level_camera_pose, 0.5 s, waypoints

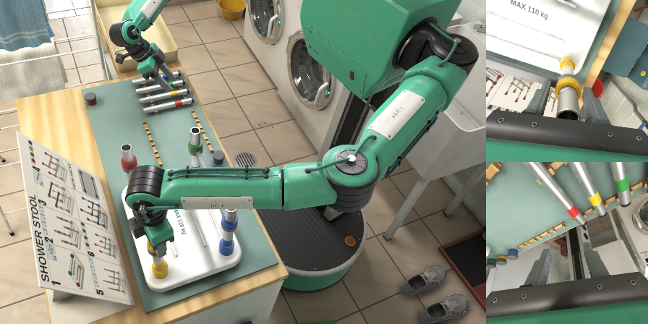R -161 930 1056, 58 81 -2, 3 1 100, 50. L -123 868 449, 0 100 0, 53 0 -85, 50. Base. Camera 1906, 7 78 62, 100 -8 0
R460733514558581498503501600050 L469717362500600500553500415050 B500500500

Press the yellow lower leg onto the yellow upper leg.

R455746528565571527461500592050
